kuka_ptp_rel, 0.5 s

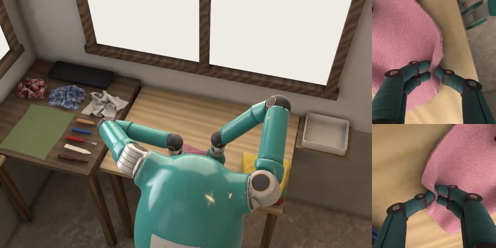R joints 126 29 -119 117 82 -41 43, 347 9 776, 3 9 -100, 32 94 10, 1, tips 0 -7 141, 12 11 143, -12 10 144. L joints 64 60 -66 143 56 -92 67, 293 152 776, 9 -4 -100, -88 46 -9, 5, tips 0 9 142, 12 -14 144, -12 -12 144. Torso joints 430. Base. Camera -783 -255 2407, 63 21 -75, 30 -95 -2

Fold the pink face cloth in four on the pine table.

R: PTP_REL {A1 -0.09, A2 0.07, A3 0.00, A4 0.08, A5 -0.82, A6 0.24, A7 0.55}
R: GRIP(0.0)
R: SET_thumb({thumb_x 0.0, thumb_y 6.7, thumb_z -2.0})
R: SET_index({index_x 0.0, index_y -6.9, index_z -2.0})
R: SET_middle({middle_x 0.0, middle_y -6.4, middle_z -1.6})
L: PTP_REL {A1 0.14, A2 -0.19, A3 0.03, A4 -0.42, A5 0.15, A6 0.07, A7 -0.20}
L: GRIP(0.0)
L: SET_thumb({thumb_x 0.0, thumb_y -6.6, thumb_z -2.9})
L: SET_index({index_x 0.0, index_y 6.6, index_z -2.5})
L: SET_middle({middle_x 0.0, middle_y 6.0, middle_z -1.9})
